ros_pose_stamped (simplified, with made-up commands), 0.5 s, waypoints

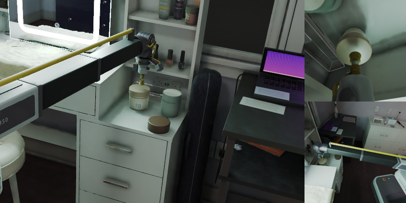R 416 962 118, 0 0 -100, -42 -91 0, 40. Camera 541 -624 811, -4 90 -44, 99 9 9
pose: {position: {x: 0.4163, y: 0.9619, z: 0.1180}, orientation: {x: -0.977, y: 0.214, z: -0.001, w: 0.001}}
gripper: {position: 0.0400}

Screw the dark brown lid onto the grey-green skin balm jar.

pose: {position: {x: 0.4535, y: 0.9019, z: 0.1244}, orientation: {x: -0.964, y: -0.266, z: 0.000, w: 0.002}}
